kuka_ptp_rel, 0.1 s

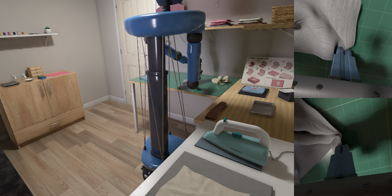R joints -23 -5 120 -3 -109 -153, 391 -94 832, 12 0 -99, -9 -100 -1, 2. L joints -19 53 27 1 -82 -71, 653 8 813, -4 0 -100, 100 0 -4, 3. Torso joints 653. Base. Camera -1204 -838 1380, 70 62 -36, 64 -76 -6

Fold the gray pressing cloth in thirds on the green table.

R: PTP_REL {A1 -0.08, A2 -0.10, A3 0.15, A4 -0.04, A5 0.00, A6 0.06}
R: GRIP(5.5)
L: PTP_REL {A1 0.01, A2 -2.87, A3 7.82, A4 -0.32, A5 -3.94, A6 3.01}
L: GRIP(4.1)
